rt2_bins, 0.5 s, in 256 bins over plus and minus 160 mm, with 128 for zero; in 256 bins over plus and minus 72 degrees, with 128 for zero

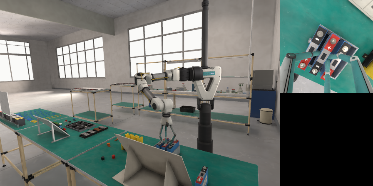R 351 -390 93, 0 -1 -100, -51 -86 0, 20, tips 0 -28 199, 6 9 196, -7 9 196. Base. Camera 1419 -467 622, -99 -10 -14, -9 99 -4

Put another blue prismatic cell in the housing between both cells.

0 129 129 128 128 128 128 206 128 122 128 132 130 128 125 129 128 128 128 128
